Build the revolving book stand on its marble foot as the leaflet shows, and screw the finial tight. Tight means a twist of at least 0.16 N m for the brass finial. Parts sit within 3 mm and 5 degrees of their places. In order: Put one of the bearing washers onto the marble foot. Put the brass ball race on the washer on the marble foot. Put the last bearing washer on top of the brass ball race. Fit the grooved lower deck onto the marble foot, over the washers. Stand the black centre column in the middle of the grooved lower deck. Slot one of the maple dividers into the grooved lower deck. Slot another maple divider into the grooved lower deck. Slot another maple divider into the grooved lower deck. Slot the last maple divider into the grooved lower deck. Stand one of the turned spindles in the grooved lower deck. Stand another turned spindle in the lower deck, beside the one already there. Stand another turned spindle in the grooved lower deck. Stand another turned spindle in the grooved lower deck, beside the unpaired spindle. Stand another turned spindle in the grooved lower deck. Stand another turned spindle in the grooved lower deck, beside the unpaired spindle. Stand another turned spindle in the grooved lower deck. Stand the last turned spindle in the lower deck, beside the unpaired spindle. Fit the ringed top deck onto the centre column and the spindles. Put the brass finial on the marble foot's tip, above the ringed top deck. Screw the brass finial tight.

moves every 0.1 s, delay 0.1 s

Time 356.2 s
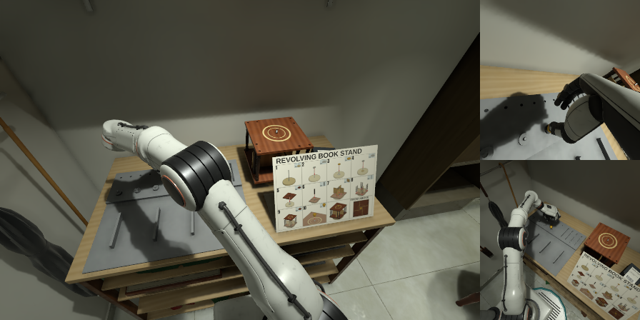C543 R420655410500600500549500587045t521533676i533599678m509600678r486558593l469556584e483566311

R494472522500475501500l501500500
R493478520501475501500
R491482517501475501500
R491486513501474501500
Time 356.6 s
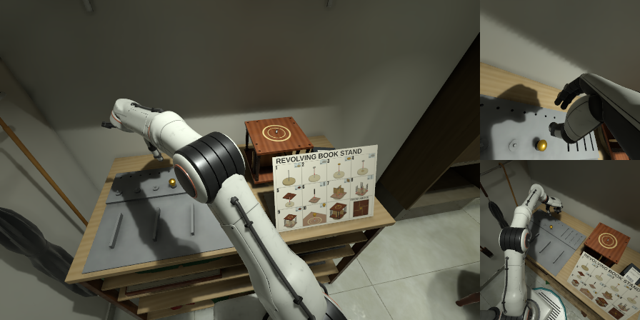C543 R417643419501600500513500599047t521532676i533600678m509600678r486558593l470555585e488563312

R491489509500474502500
R491492505500474502500
R490494502501475502500
R492497499501477502500
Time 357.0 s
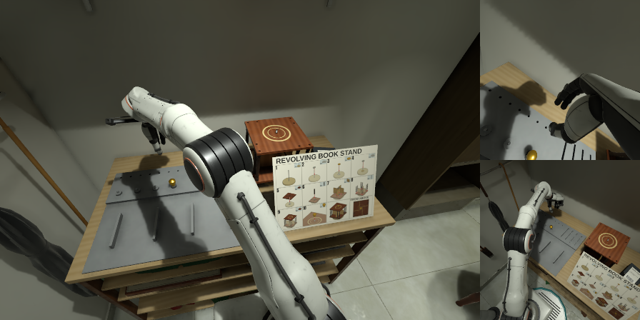C543 R412638423501600499473501596047t521532676i533600678m509600678r486558593l470555585e492562315

R493499496500477502500
R494501495499478501500
R494502494499478501500
R494503492499478502500
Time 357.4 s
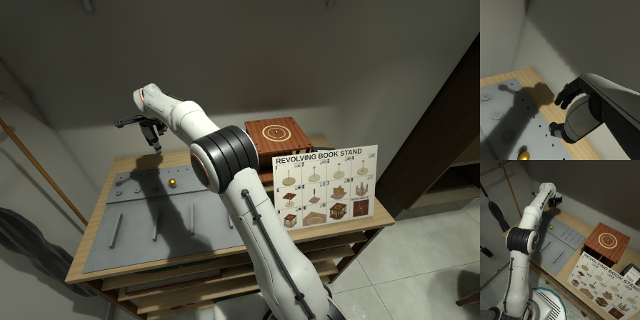C543 R408638422501600500441501581047t521532676i533600678m509600678r486558593l470555585e494563317

R496503491499479502500
R498505491499478501500
R499507490499477501500
R501508489499476501500
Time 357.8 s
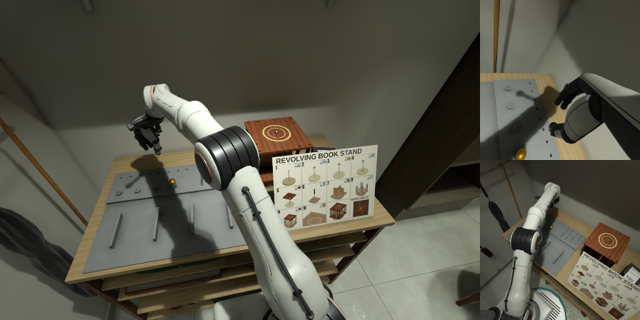C543 R406640419501600500417501556047t521532676i533600678m509600678r486558593l470555585e495565320

R504510488499475501500
R508513488499475501500
R512515487498475501500
R516518486498474500500
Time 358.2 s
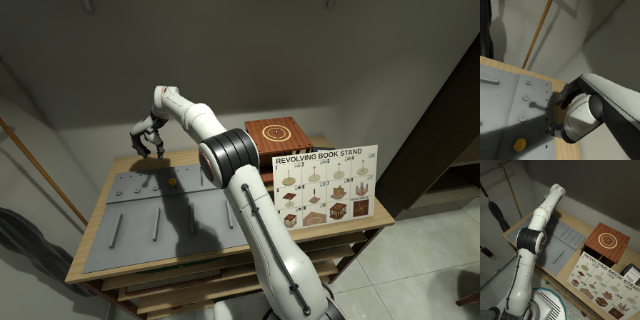C543 R407644414500600501403500523047t521532676i533600678m509600678r486558593l470555585e496569325

R520520485498474500500
R524524484498474500500
R526524485498476500500
R526523486498479499500
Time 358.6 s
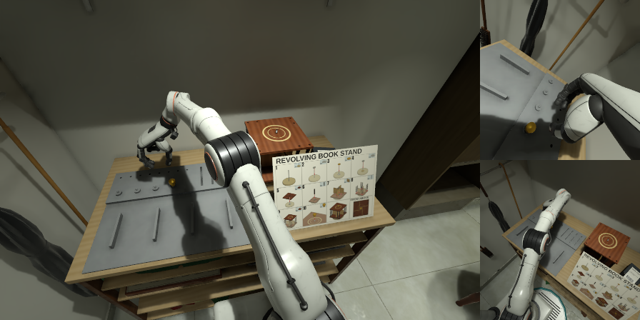C543 R414653409500600502401500483047t521532676i533600678m509600678r486558593l470555585e497574330

R522518487498484499500
R517514490498488499500
R513510493498492499500
hold
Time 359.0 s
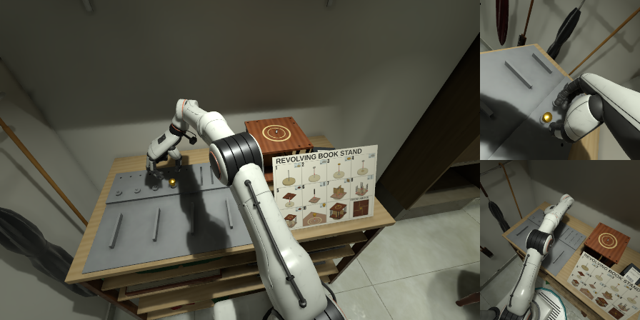C543 R423661404499600501409500459047t521532676i533600678m509600678r486558593l470555585e499576332

hold
hold
hold
hold
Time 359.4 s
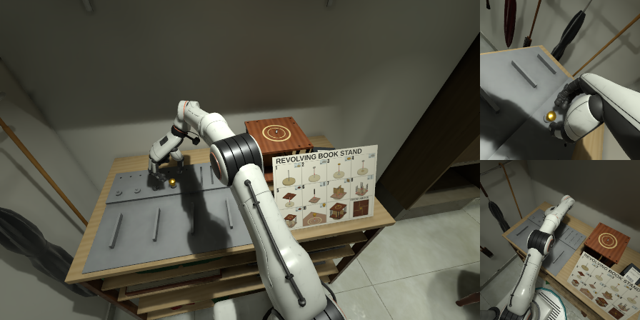C543 R424662403500600500410500456047t521532676i533600678m509600678r486558593l470555585e499577333

hold
hold
R500509499
R499518499t501502500i500497500m500497500
R499521498t501504500i500495500m500495500
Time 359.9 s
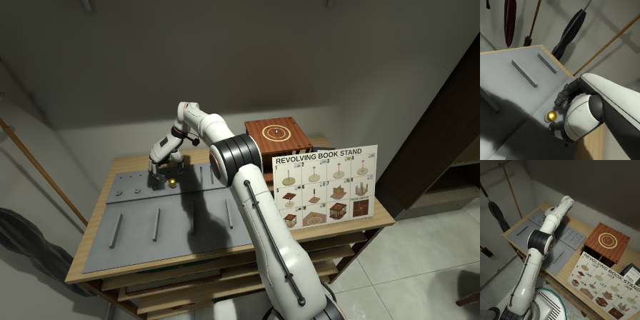C543 R424665403500600500410500456047t521533676i533600678m509600678r486558593l470555585e498578333

R499516499t500504500i500495500m500495500
R500512499t500504500i500495500m500495500
R501510499t500503500i500495500m500495500
Rt500503500i500495500m500495500
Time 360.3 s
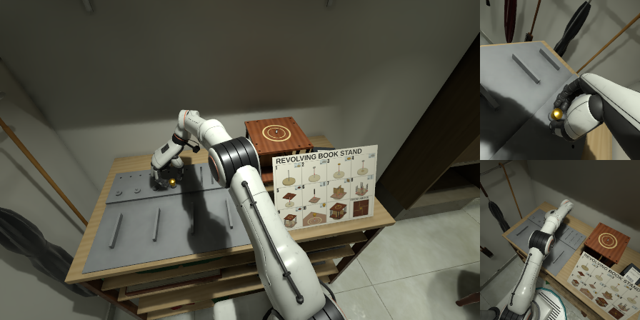C543 R423672403500600499410500456035t521537676i533593678m509593678r486558593l470555585e497581334

R501500499t500503500i500495500m500495500
Rt500504500i500495500m500495500
Rt500504500i500495500m500495500
Rt500504501i500499500m500500499
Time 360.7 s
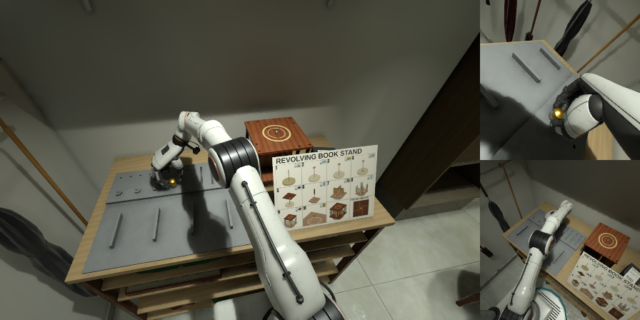C543 R423673403500600500410500456025t522541676i533588678m509588678r486558593l470555585e497581335

Rt499500500i500498499m500498499
Rt501511497i499493498m500493497r500500498l500500498
Rt502522493i498487496m499487495r500500496l500500496
Rt503529489i497483494m499484493r500500496l501500496
Rt503528490r500500496l501501496
